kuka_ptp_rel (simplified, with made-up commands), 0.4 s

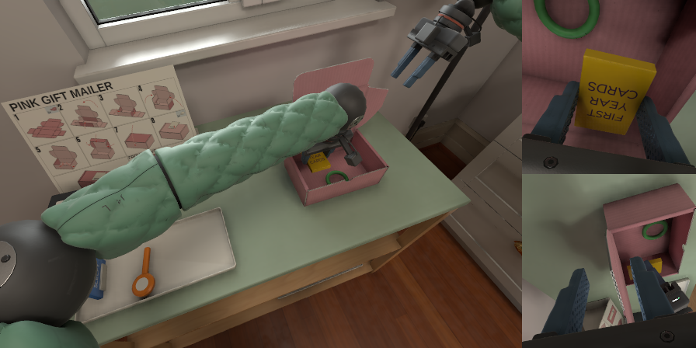R joints 96 43 -80 68 117 -93 -62, 943 -304 225, -6 50 -87, -100 -5 4, 40. L joints 103 20 -101 90 87 -79 75, 861 -54 88, 26 2 -97, -6 100 0, 54. Torso joints 453. Base. Camera 482 161 579, 59 -9 -80, -23 -97 -6

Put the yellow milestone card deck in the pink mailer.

R: PTP_REL {A1 0.02, A2 0.05, A3 0.01, A4 0.08, A5 0.01, A6 0.01, A7 0.03}
L: PTP_REL {A1 -2.56, A2 -0.67, A3 -2.12, A4 -0.83, A5 -2.38, A6 2.95, A7 0.61}
L: GRIP(44.2)
